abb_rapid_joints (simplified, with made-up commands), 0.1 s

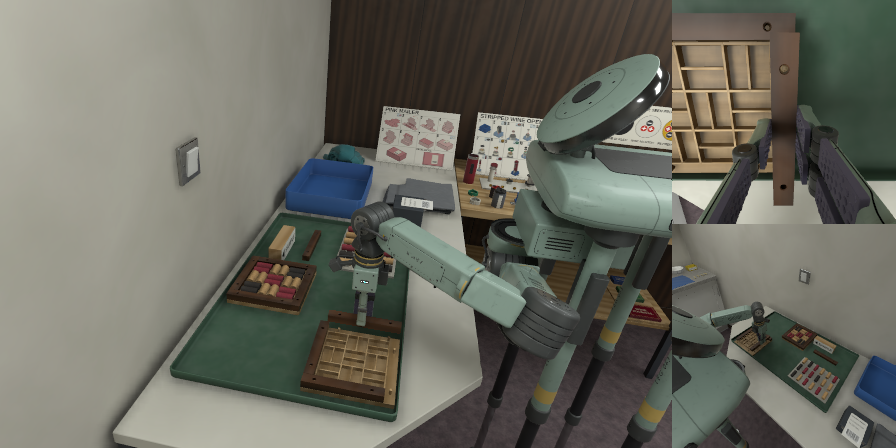R joints -91 105 72 122 67 97 -34, 563 169 80, 0 0 -100, -1 -100 0, 21. Torso joints 546. Base. Camera 515 989 741, 13 -88 -46, -98 -18 6
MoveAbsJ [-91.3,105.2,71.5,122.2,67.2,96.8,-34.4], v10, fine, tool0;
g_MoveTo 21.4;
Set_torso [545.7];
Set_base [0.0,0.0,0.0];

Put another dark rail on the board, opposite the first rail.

MoveAbsJ [-91.4,105.0,71.7,122.5,67.5,96.7,-34.5], v20, fine, tool0;
g_MoveTo 15.6;
Set_base [0.0,0.1,0.0];
